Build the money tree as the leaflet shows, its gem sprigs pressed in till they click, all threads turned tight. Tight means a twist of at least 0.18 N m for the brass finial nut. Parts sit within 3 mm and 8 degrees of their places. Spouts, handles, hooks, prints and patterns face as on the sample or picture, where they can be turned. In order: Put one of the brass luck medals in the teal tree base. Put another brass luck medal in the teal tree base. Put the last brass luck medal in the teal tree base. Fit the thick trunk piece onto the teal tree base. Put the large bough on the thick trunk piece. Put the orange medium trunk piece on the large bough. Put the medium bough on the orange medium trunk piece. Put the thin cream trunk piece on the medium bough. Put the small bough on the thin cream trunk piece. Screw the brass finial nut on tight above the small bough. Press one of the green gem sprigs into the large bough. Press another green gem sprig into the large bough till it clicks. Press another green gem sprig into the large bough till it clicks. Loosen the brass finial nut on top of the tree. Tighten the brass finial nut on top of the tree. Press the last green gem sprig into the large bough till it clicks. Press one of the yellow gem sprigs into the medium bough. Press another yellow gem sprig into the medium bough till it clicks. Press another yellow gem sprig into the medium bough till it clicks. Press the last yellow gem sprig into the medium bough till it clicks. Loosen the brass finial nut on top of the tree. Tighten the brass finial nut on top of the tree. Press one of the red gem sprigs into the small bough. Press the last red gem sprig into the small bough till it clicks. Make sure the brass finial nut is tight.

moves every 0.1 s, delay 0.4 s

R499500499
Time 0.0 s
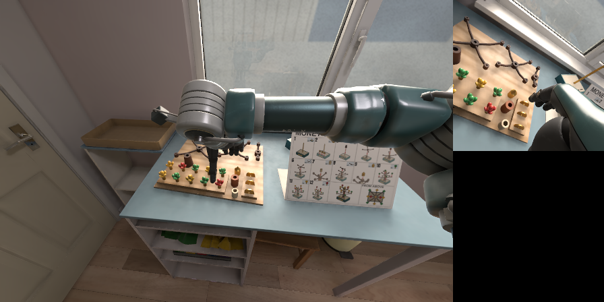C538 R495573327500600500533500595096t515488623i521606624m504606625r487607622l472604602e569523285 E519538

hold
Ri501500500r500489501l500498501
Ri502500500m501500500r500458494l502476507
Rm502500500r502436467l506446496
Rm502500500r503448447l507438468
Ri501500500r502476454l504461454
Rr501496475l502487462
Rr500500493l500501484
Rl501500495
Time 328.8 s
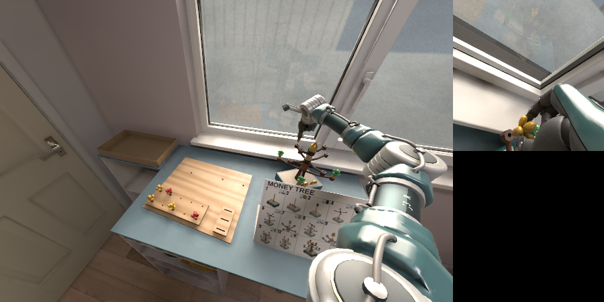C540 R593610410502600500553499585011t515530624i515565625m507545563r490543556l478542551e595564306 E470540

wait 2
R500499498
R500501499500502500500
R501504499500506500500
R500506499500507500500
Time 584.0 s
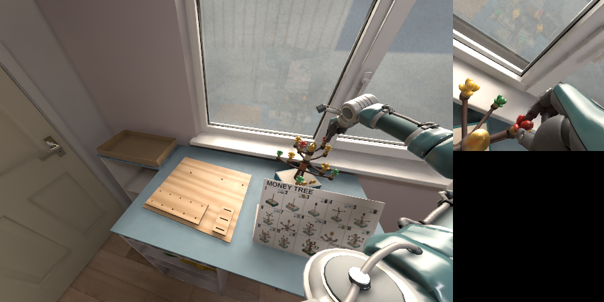C540 R613601389500600502544498590001t519538623i516564625m507545563r490543556l478542551e610551282 E470540

R502502493
hold
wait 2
R502502494
hold
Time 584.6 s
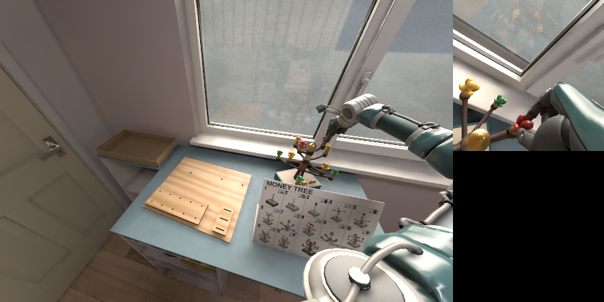C540 R613601389500600502544498590001t519538623i516564625m507545563r490543556l478542551e610551281 E470540

hold
R502501495t498511495i502482493m500500502r500499502l500499501
R502501496t496492501i500499499m499499507r500497504l501499503
R501500497t496480502i499512500m499499507r500498506l501497506
R501500497t495477502i499514501l501498507
R501500498t496478501i499515501m500500502r500500503
R500499500t499491500i500508500m500500502r500500502
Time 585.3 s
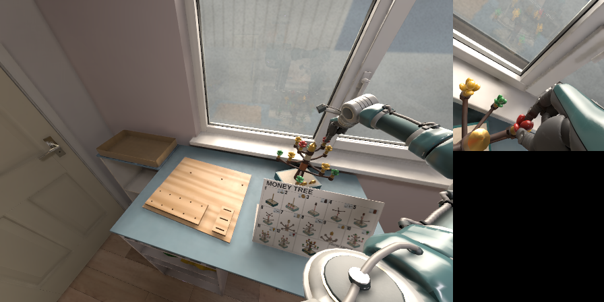C540 R613601389500600502544498590001t519538623i516564625m507545564r490542557l478541551e610551281 E470540

Rt500499500i500501500m500500504r500500502
R498497500i500498500m500500504r500500502l500500501
R498490499i500497500r500500502
R498481498t500501500
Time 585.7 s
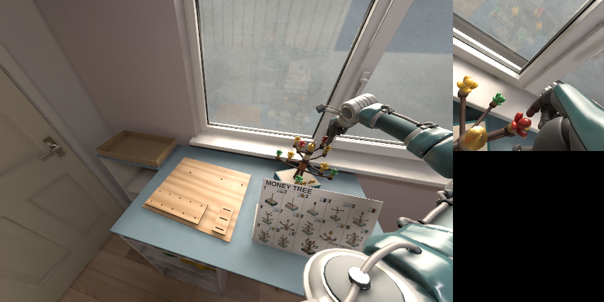C540 R614601389501600501545499589031t515515625i515579626m506544570r490541563l479539558e610551283 E470540

R495470497502502499500
R489464496504504498500e501504499
R477472494506505497500
R468485493506506496500
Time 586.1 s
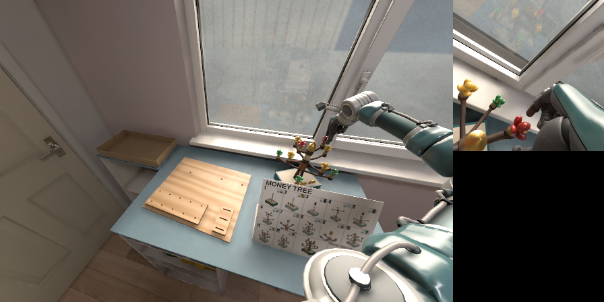C540 R613600389501600501545499590030t515515625i515578626m506543574r490541565l478539560e610552283 E470540

R466501492506506496500
R470512493506505496500
R482519495505504497500
R493518497503503499500
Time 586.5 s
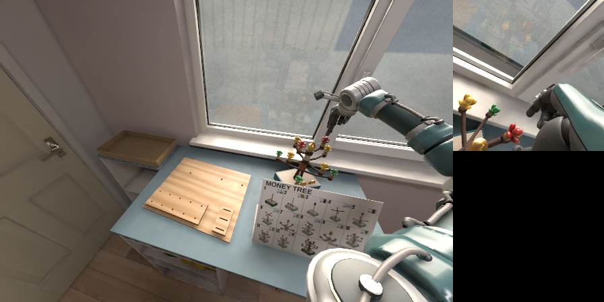C540 R607587388504600507550492586030t515516625i515577626m506543574r490541565l478539560e610553282 E470540

R498511497
hold
hold
hold
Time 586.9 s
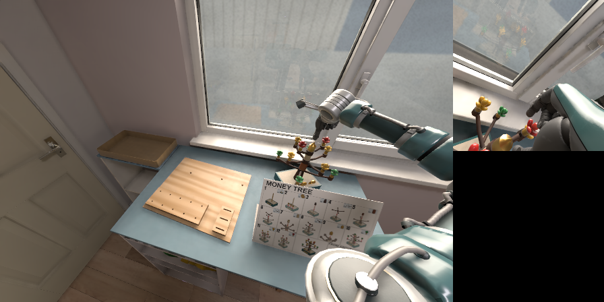C540 R597592387510598514556482581030t515516625i515577626m506543574r490541565l478539560e611552281 E470540

Ri500501500m500500501
Rt500494501i502508501m500501511
Rt500484501i505516501m499509532
Rt500476499i505524499m499538547
Rt500478498i506520498m500560539
Ri505512497m501547519
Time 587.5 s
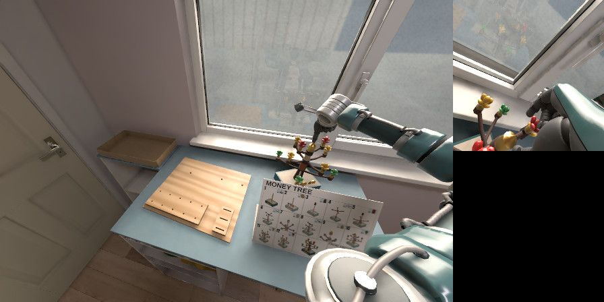C540 R597594386510598515556482581030t515516625i515578626m506543574r490541565l478539560e611552281 E470540

Rm501529502
Rm501511499
hold
hold
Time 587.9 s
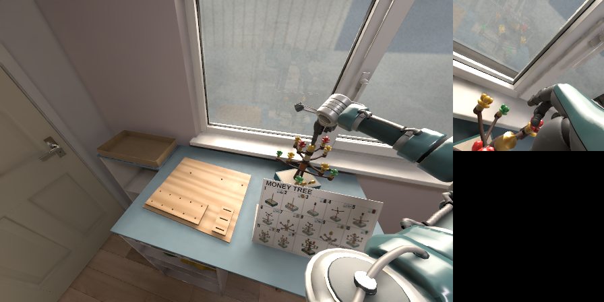C540 R597594386510598515556482581080t515494625i520601626m505575623r490541565l478539560e610552281 E470540

Rm500501500
hold
hold
Rt500510502i500497500m500495500
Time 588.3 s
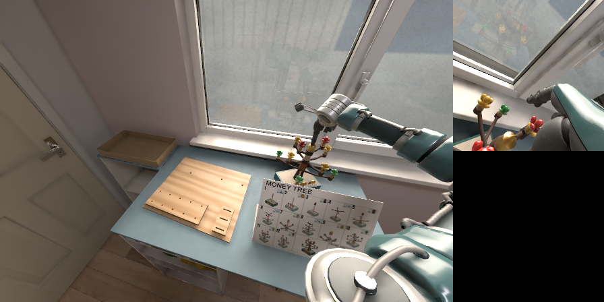C540 R597594386510598515556482581096t515488623i524601626m506606625r490541565l478539560e610552281 E470540

Rt500515502i500492500m500489500
Rt500515501i500492499m500488500
Rt500510500m500488500
Rt500508499i500494499m500488500
Rt500503500i500490500m500489500
Rt500505500i500495500m500495500
Rt500504500i500496500m500496500
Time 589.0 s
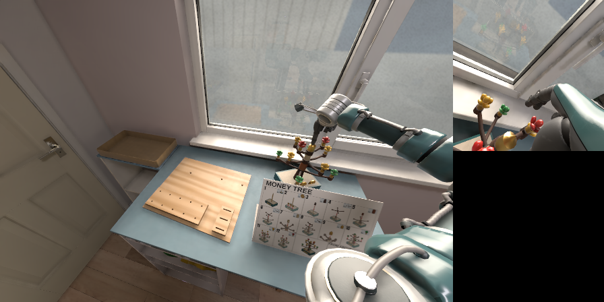C540 R597594386510598515556482581078t515501625i523593627m506596625r490541565l478539560e610552281 E470540

hold
Rt501514499i500492500m500492499r500500499l501500498
Rt500501500i500499500m500499500r500500501l501500500
Ri500499500
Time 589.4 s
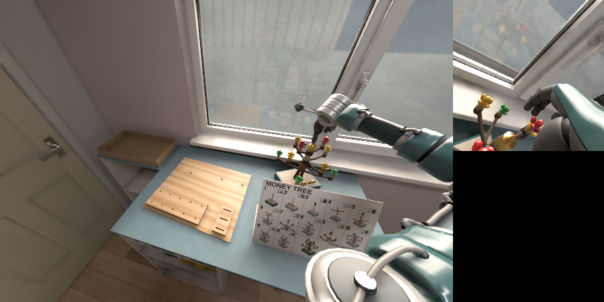C540 R597594386510598515556482581062t515508625i523585626m506584625r490541565l478539560e610552281 E470540

Rl500500501
hold
hold
R499506498t500505500i500495500m500495500
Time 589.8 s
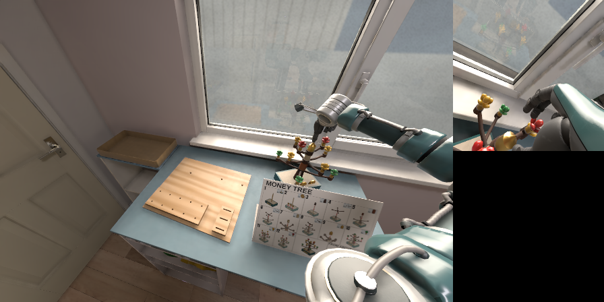C540 R597594386510598515556482581048t515517624i523580626m506579625r490541565l479539559e610552281 E470540

R499512498
R500515498t500505500i500495500m500495500
R500517498t500504500i500495500m500495500
R499517497t500504500m500496500
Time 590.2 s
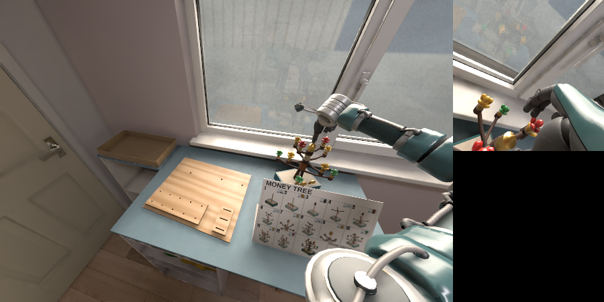C540 R597594386510598515556482581054t515512625i523581626m506581625r490541566l479539560e610552281 E470540

R498517497i500498500m500498500
R499515498t501514497i500493498m500494498r500500498l500500498
R499514498t500503500i500498500m500498500r500499500l500500499
R500508498t500499500i501500500m500500501l501500500
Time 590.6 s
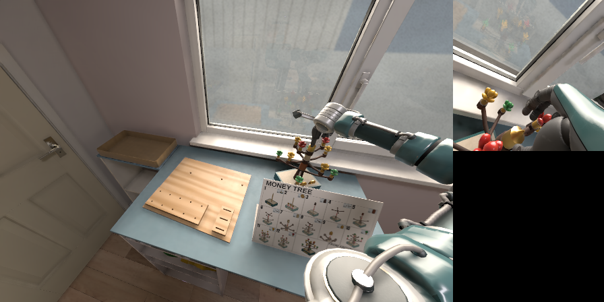C540 R597601386510598514556482581043t515517625i523576626m506576625r490541566l479539560e610552281 E470540

Ri500503501m500502501r500500501l500500501
hold
hold
R500500496t500503500i500497500m500496500
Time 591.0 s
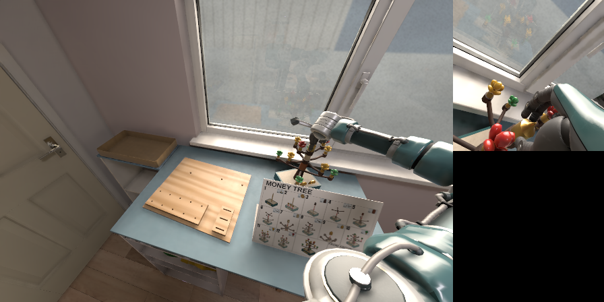C540 R597608386510598514556482581029t515526624i523570625m506571625r490540565l479539559e610552282 E470540

R501501495t500509500i500491500m500491500
R501501496500499499500t500504499i500498499m500498499
R500500497t501516496i499493498m500493497r500500498l501501498
R499500497500499500500t503528489i498486495m499487493r500500497
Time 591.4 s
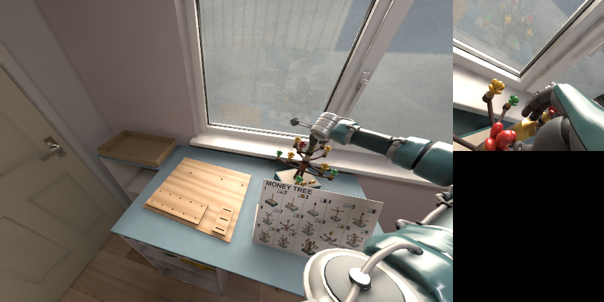C540 R597609386510598514556482581036t515521624i523572625m506572625r490540566l478539560e610552282 E470540

Rt505538482i497479493m499480491r500500497l501500497
R499499497500499500500t505535483r500500497l501500497
R500499497500497500500t505536482i497476492m500479491r500500497
R500498497500495500500m500478491r500500497l500500498
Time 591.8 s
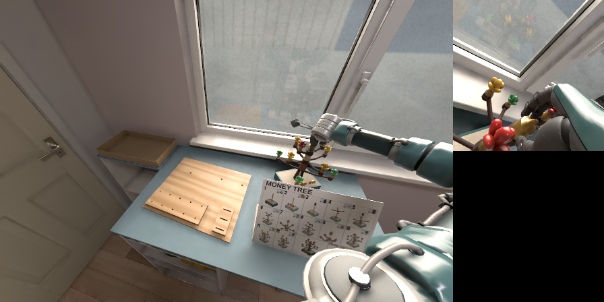C540 R597609385511598515555482581023t515531623i524569625m506569625r490540565l479539559e610551281 E470540

R500498497500492500500r500500497l500500498
R499499497500487500500l500500498
R499499497500483500500r500501497l500501498
R498499497500481500500
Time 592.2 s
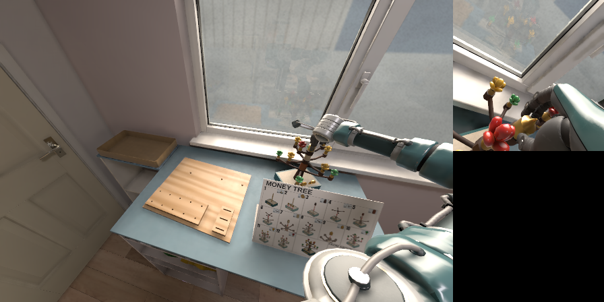C540 R597609385510598515553482583021t516533623i524569625m506568624r490540562l479540556e611551280 E470540

R498500497500481500500
R497500497500481501500t497536482i496475491m498482492r500501498l500501498
R497500497500481501500
R497500497500481500500t494535482
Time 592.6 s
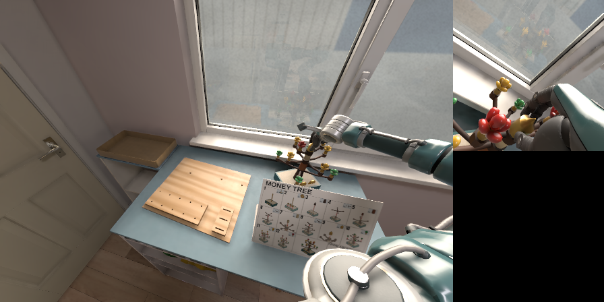C540 R598609385507598516538482591020t520533623i524569625m507566625r490540559l479540553e611548276 E470540

R497500497500481500500t493534482i499473490r499502499
R497500497500480500500e501508500
R498500497500480500500t493533482
R498499497500481500500t493533483i497475491
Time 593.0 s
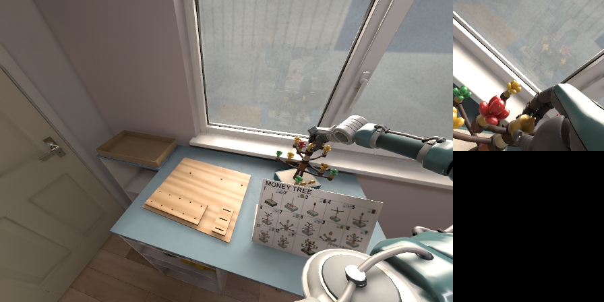C540 R598609385502598517510483598019t523534623i521570626m504565624r490542556l478541551e612546273 E470540

R498500497500481500500
R499500498500481501500t498532484i496478492m502480491
R500500498500481501500t501531485i495481493
R500499498500481500500t504530486i495483494
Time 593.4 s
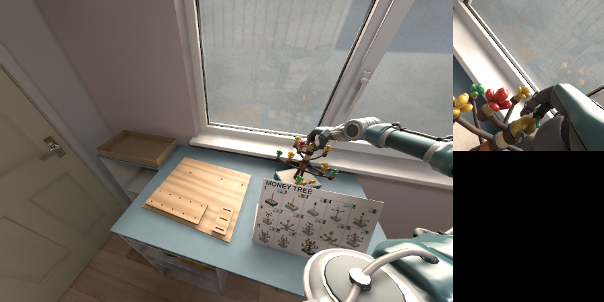C540 R598609385497598517482482597019t518534623i525569625m504567625r490543556l478541551e613547272 E470540

R500499498499481500500t506529487
R501499498499482500500t508529487m499479491
R501499498500482500500i496484494
R500499498500482500500t508529487
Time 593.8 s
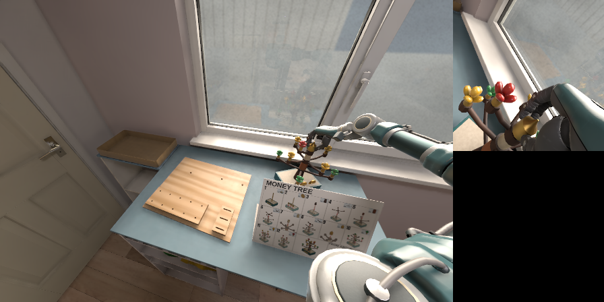C540 R598609385492598516457482588019t509534622i526565625m506570625r490543556l478541551e613553275 E470540

R500499498500482500500
R500499498500482500500
R500499498499482500500t508530486i496483494
R500499498499482500500
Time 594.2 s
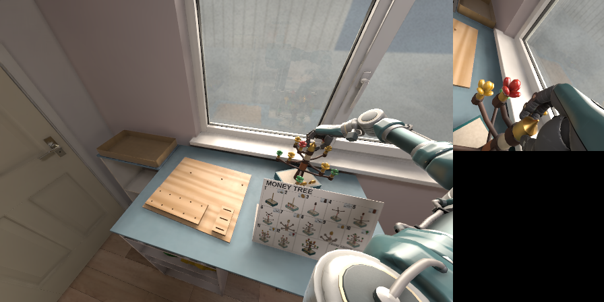C540 R598608385488598514434482573019t510533622i526565625m505569625r490543556l478541551e611557281 E470540

R500499498500483500500t509531486i495482494
R499499497500489500500
hold
hold
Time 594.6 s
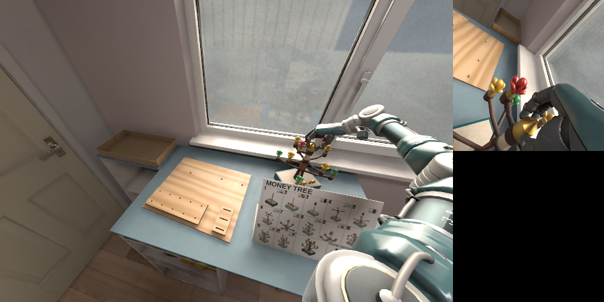C540 R599608385485598510417482553019t511533623i526566625m505569625r490543556l478541551e606559290 E470540

R498499497500504500500
R498499497500508500500
R498499496500511500500t508531485i497480492
R498499496500512500500
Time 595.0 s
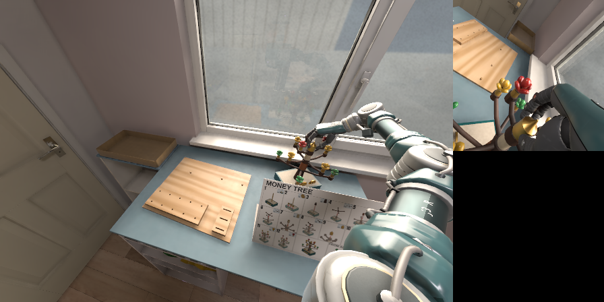C540 R599608385484598508411482541020t512533623i524567625m505569625r490543556l478541551e601560298 E470540

R498499496500512500500
R498499496500513500500
R498500496501515500500t509532484i495480492m501480491
R498501496501518500500
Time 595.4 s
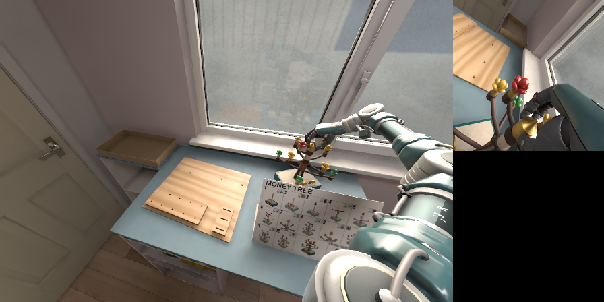C540 R599608385485598509416482551020t513533623i525566625m505568625r490543556l478541551e604559293 E470540

R498501496500520500500
R498502496500521500500t508533484i496478492m500479491
R498502496500521500500t508534483
R498503496500520500500t507535482i496477491m500478491
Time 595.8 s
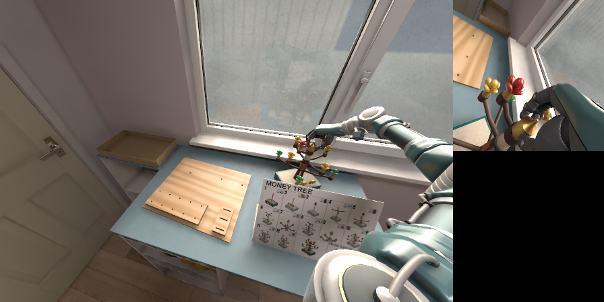C540 R598608385487598513428482567020t513533623i525566625m505568625r490543556l478541551e609558285 E470540

R498503496500520500500i496476491
R498503496500520500500e502491492
R498503497500520500500t507534483
R498503497500520500500
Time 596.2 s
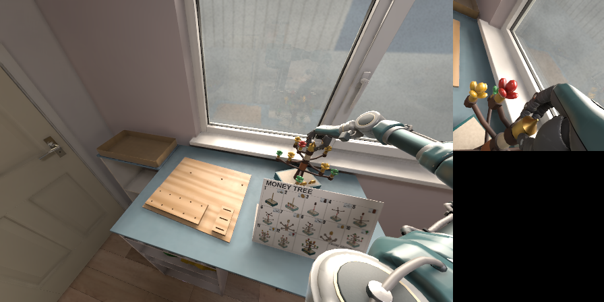C540 R598609385491598515448482584020t515533623i524567625m504568625r490543556l478541551e612554277 E470540

R498503497500520500500
R498503497500520500500
R498503497500520500500
R498503497500520500500
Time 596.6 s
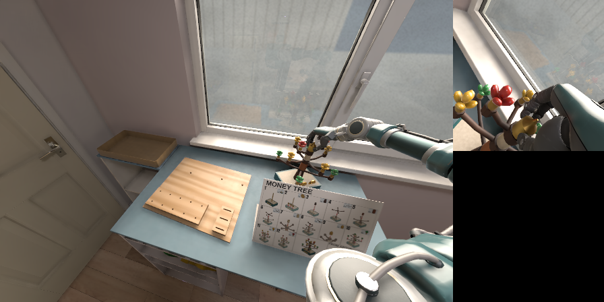C540 R598609385496598518478482596019t515533623i524567625m504568625r490543556l478541551e613550273 E470540

R499502497500515500500
R499502497500510500500t506533484m502479491
R499502497500508500500
R499502497500508500500
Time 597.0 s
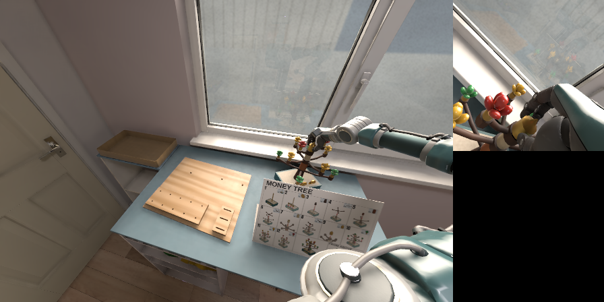C540 R598609385501598518507482598019t515533623i525567625m504568625r490543556l478541551e612544274 E470540

R499502497500507500500m499480491
R499502497500507500500
R499502497500507500500t507532485i495477491
R499502497500507500500
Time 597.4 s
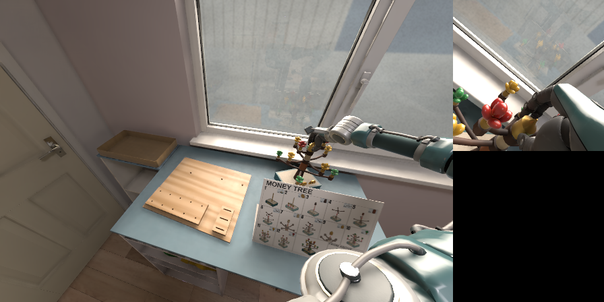C540 R598609385504598518521482596020t515533623i525567625m507568625r490543556l478541551e612544275 E470540

R500502497500508500500
R500502497500508500500
R500499498500500500500t509532484
hold
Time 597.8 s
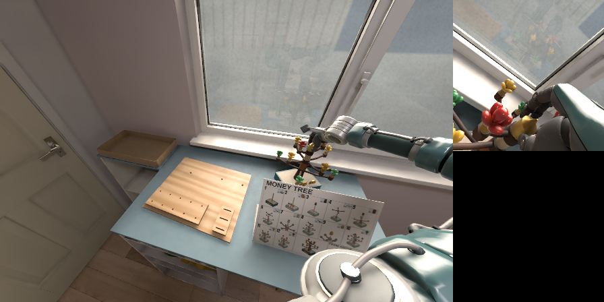C540 R598609385506598517530482594020t513533623i525567625m506568625r490543556l478541551e612545276 E470540

hold
hold
hold
R499499500501506501500t509534484
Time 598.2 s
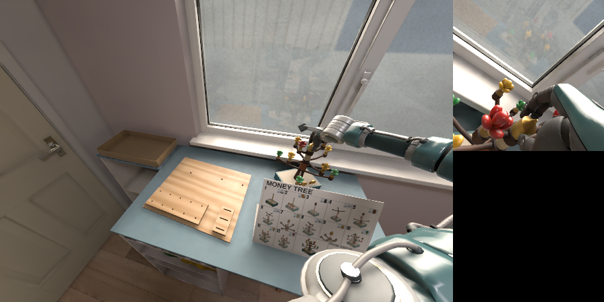C540 R598609385507598517534482592020t514532623i525567625m506568625r490543556l478541551e612546277 E470540

R498499501500511501500
R498499501500513500500
R498499501501514500500
R499499501501514500500
R499499500501513500500
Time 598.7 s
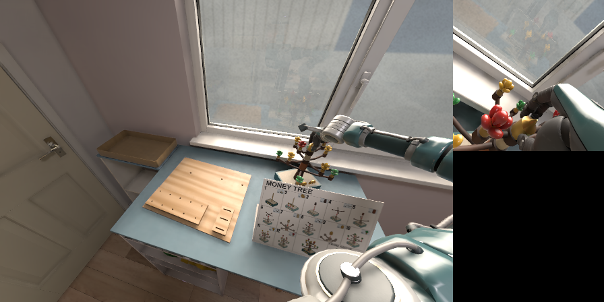C540 R598609385507598517536482591020t514532623i525567625m506568625r490543556l478541551e612546277 E470540

R499499500501508500500
R500499500501504500500t512535483i496479492m499481492
R500499499
Rt514534483i496480492
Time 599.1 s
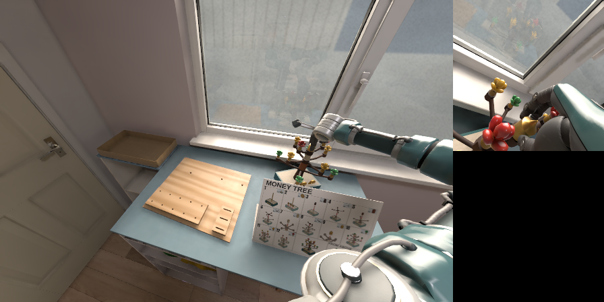C540 R597609386509598515553483583020t513531623i524566625m506568625r490543556l478541551e610549282 E470540

Rt511526489i497485494m500486494
Rt504509498i499495499m500495499
R500498499t499500500i500501500m500501500
R499497499t500499500
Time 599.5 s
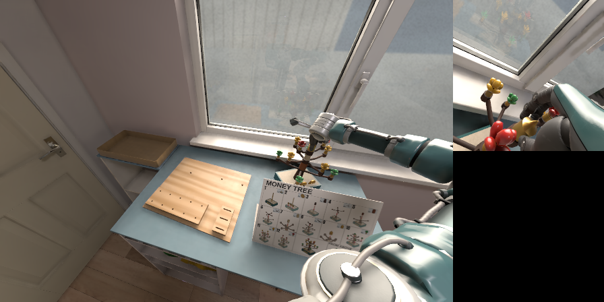C540 R597609386510598514559483579020t512531623i524565625m506568625r490543556l478541551e610550283 E470540

R499497499t500499500i500502500m500502500
R499496499t501499500i500502500m500502500
R499493499500500500500t501495500i500506500m500506500r500499501l500499501
R499488499497500502500t503488500i500510500m500510500r500499502l501498503
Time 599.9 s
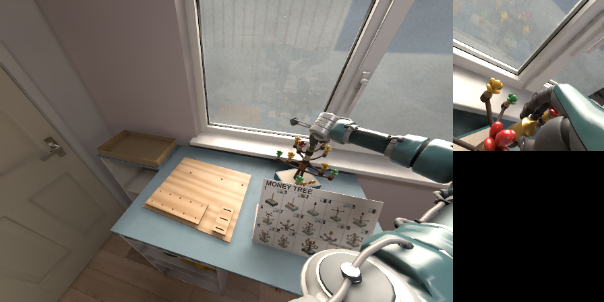C540 R597609386510598514559482579023t512529623i525566625m506568625r490543556l478541551e610550283 E470540

R499484499495500504500t503488500i499508500m500507500r500498506l501498505
R500481500494500505500t502493500m500503500r500499504
R500479500493500505500r501497504
R500477499492500506500m500499500r500499505l500501503
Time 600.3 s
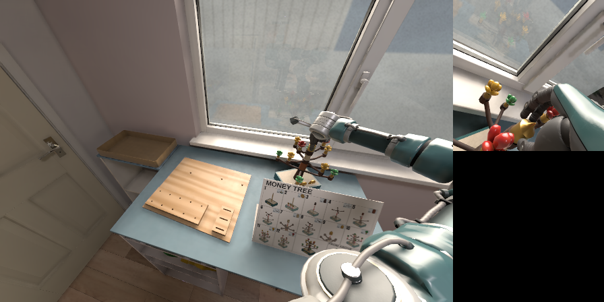C540 R597607386510598514559482578029t512526624i525569625m506571625r490543556l478541551e610550283 E470540

R500475497490501507500l500500504
R501469493488501509500
R502466489487500510500t501501500
R502468487489500508500r500500501
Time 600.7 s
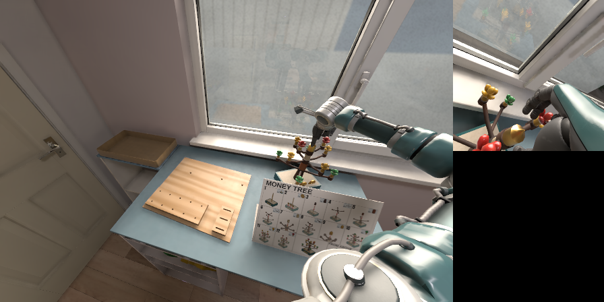C540 R597600386504600505560493580047t514516624i524577625m506578625r490541561l479539556e609551284 E470540

R501475488492500506500
R500486492
hold
R500499497
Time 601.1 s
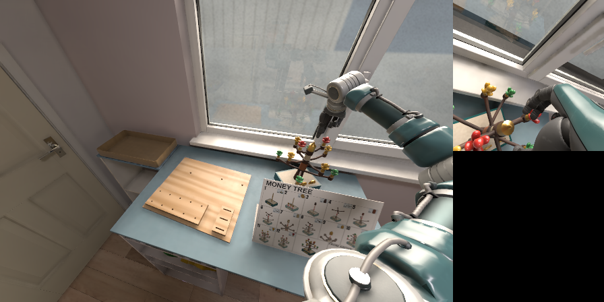C540 R598587383491599488560515579046t514516624i524577625m506577625r490540565l478539559e607555290 E470540

hold
hold
hold
hold
